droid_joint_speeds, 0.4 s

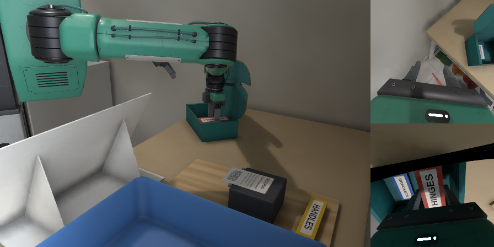R joints 87 19 -109 85 88 -70 73, 611 -49 60, 0 -1 -100, -10 -99 1, 59. L joints 70 74 -82 122 57 -55 39, 568 334 165, 55 -16 -82, -30 -95 -1, 60. Torso joints 646. Base. Camera 105 -1077 511, 32 87 -38, 94 -35 0

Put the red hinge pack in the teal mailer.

[-0.06, -0.05, -0.11, -0.08, -0.02, 0.13, -0.01, 0.50, 0.03, 0.01, 0.02, 0.01, 0.04, -0.03, -0.01, 0.45, -0.016, 0.000, 0.000, 0.000]
